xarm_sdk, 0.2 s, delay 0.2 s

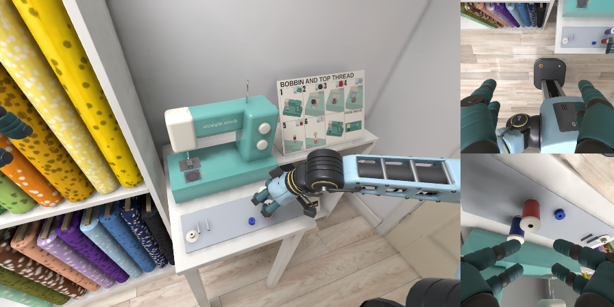R 419 -224 92, 45 26 -85, -50 87 0, 38, tips 19 -27 111, 19 27 111, -19 27 111, -19 -27 111. L 301 172 468, 0 0 -100, 0 -100 0, 112, tips 19 66 131, 19 -66 131, -19 -66 131, -19 66 131. Base. Head -18 42. Camera 131 -28 560, 71 -23 -67, -31 -95 0
right.set_servo_cartesian([419.1, -223.6, 91.9, 179.7, 31.4, -150.4])
right.set_gripper_position(287)
right.move_thumb(18.6, -27.1, 111.4)
right.move_index(18.6, 26.9, 111.2)
right.move_middle(-18.6, 26.6, 110.9)
right.move_ring(-18.6, -26.5, 110.8)
left.set_servo_cartesian([301.2, 171.9, 467.6, 179.9, 0.1, 0.1])
left.set_gripper_position(850)
left.move_thumb(18.6, 66.1, 131.0)
left.move_index(18.6, -66.1, 131.0)
left.move_middle(-18.6, -66.1, 131.0)
left.move_ring(-18.6, 66.1, 131.0)
base.move(0.0, 0.0, 0.0)
head.move(-18.0, 42.0)

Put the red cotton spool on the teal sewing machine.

right.set_servo_cartesian([402.4, -247.3, 63.4, 179.9, 32.0, -149.6])
right.set_gripper_position(288)
right.move_thumb(18.6, -26.9, 111.2)
right.move_index(18.6, 26.4, 110.7)
right.move_middle(-18.6, 26.7, 111.0)
right.move_ring(-18.6, -26.6, 110.9)
left.set_servo_cartesian([302.4, 172.6, 467.1, 180.0, 0.1, 0.1])
base.move(-0.1, 0.1, 0.0)
